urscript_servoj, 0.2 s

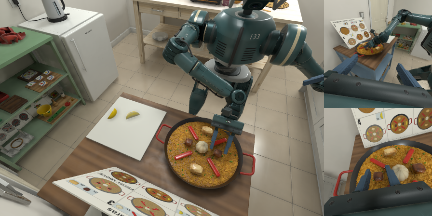R joints 99 2 -113 90 -139 74 107, 577 52 74, 83 -1 -56, -1 -100 0, 42. L joints -21 50 63 128 129 -84 131, 296 322 234, 47 -83 -31, -88 -42 -22, 110. Torso joints 345. Base. Camera 939 -23 664, -60 -27 -76, -40 92 -1
servoj([1.7309, 0.0360, -1.9712, 1.5739, -2.4331, 1.2874, 1.8602]) # right
rq_move(158) # right
servoj([-0.3679, 0.8652, 1.0926, 2.2279, 2.2433, -1.4746, 2.2870]) # left
rq_move(0) # left
set_torso([0.345])
set_base([0.000, 0.000, 0.0000])

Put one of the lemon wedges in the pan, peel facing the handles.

servoj([1.7974, 0.1421, -1.9326, 1.7091, -2.3829, 1.3736, 1.8758]) # right
rq_move(151) # right
set_base([0.000, 0.000, -0.0002])
